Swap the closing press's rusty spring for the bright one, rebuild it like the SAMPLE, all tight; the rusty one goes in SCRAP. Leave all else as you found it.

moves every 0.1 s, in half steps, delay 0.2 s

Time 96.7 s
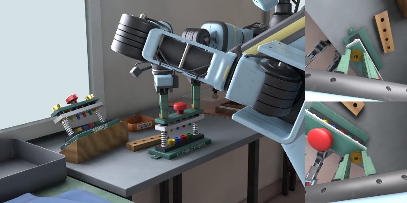C513 R537595646500600500508500600027e596547696 L511596617500600500508500600027e495529542

R500500502499612498500 L500500502502610499500
R500500502499612498500e502490500 L500500502502612499500e495514497
R500500502499612498500 L500500502502612499500
R500500502499612498500 L500500502502612499500
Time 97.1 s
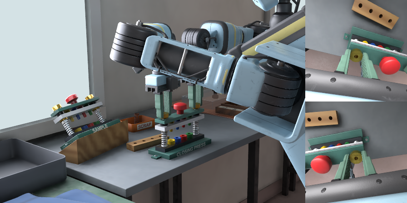C513 R537595646500600500571500570027e597546696 L511596617500600500571500570027e494532542

R500500502499612498500 L500500502504612499500e495516497
R500500502499614498500e499486498 L500500502504612499500
R500500502499614498500 L500500502502612499500
R500500502499612498500 L500500502502610499500e496516499
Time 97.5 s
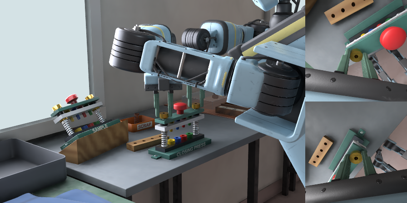C513 R537595646499600500599501484027e597543696 L511596617499600500599500483027e493535542

R500500502499612496500 L500500502502610499500
R500500502499612496500e499488498 L500500502502612499500e497512497
R500500502499612496500 L500502500502612499500
R500500502499612498500 L500502500502612499500e498512500
